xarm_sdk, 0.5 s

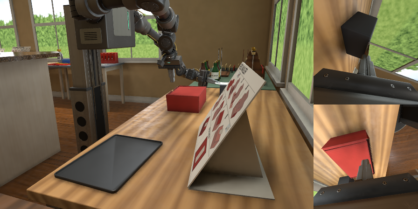R 417 -61 958, 2 37 -93, -100 3 -1, 0. L 610 325 881, 83 -55 -14, 16 0 99, 0. Base. Camera 686 -1199 1146, -29 92 -26, 96 29 -3
right.set_servo_cartesian([416.8, -61.5, 957.6, -179.5, 21.9, -91.6])
right.set_gripper_position(0)
left.set_servo_cartesian([609.9, 325.0, 881.3, 97.9, 5.0, 57.1])
left.set_gripper_position(1)
base.move(0.0, 0.0, 0.0)

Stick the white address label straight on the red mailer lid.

right.set_servo_cartesian([461.5, -34.2, 968.0, -168.0, 7.4, -55.5])
right.set_gripper_position(145)
left.set_servo_cartesian([615.2, 321.1, 912.7, 98.5, 5.2, 57.1])
left.set_gripper_position(0)
